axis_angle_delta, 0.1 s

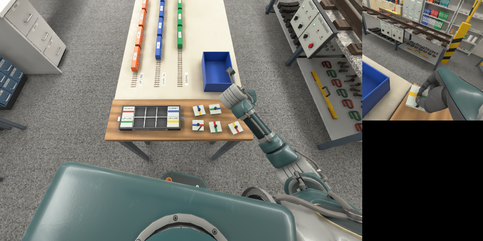R 548 -201 66, 36 5 -93, 32 -94 7, 2, tips 15 34 125, 16 58 126, 6 44 71, -10 41 63, -21 39 57. Base. Head 11 66. Camera 111 8 676, 40 8 -91, 19 -98 0

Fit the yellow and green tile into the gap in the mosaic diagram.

position: 0.0 0.0 0.2; gripper: 0.0; thumb: 0.0 0.3 -0.1; index: 0.0 -0.3 -0.1; middle: 0.0 0.0 0.0; ring: 0.0 0.0 0.0; little: 0.0 0.0 0.0
